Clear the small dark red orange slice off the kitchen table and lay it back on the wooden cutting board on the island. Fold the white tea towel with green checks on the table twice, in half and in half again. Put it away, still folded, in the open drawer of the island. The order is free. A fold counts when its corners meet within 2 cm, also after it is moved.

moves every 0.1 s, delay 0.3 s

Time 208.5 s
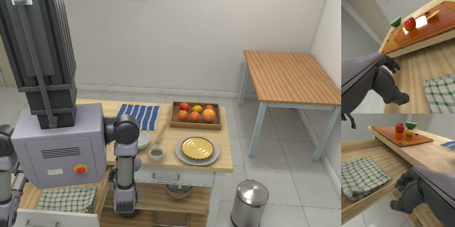C536 R424831538468589469447510584036t515522624i523572626m505572625r489540566l473538560e456766456 L306815536503600506538505407069t515496624i524411626m505411625r489460566l473462559e335763432

hold
hold
hold
hold
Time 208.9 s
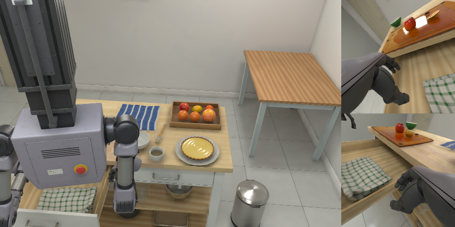C536 R424831538468589469447510584036t515522624i523572626m505572625r489540566l473538560e456766456 L306815536503600506538505407069t515496624i524411626m505411625r489460566l473462559e335763432

done
